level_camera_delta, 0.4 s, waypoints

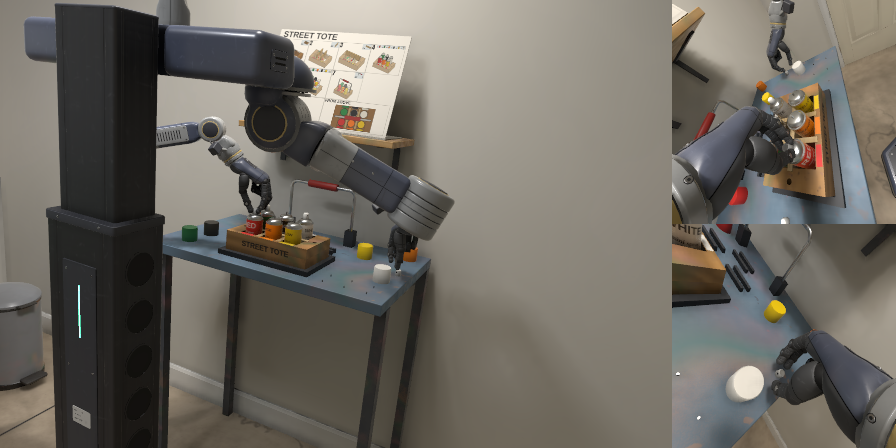R 205 414 1279, -1 100 6, -8 -6 99, 25, tips 15 27 124, 24 67 125, 6 67 125, -10 40 66, -21 39 60. L -189 326 1347, 6 100 1, -100 6 -2, 4, tips 18 -38 124, 24 -58 125, 5 -57 125, -10 -43 56, -22 -41 51. Base. Camera 460, 3 25 97, 99 -11 0

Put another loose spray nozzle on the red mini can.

R500500500500500500500t500500500i500500500m499500500r500500499l500500500 L500507500499505501496t500477490i497512495m500512495r500500500l500500500 B500500500
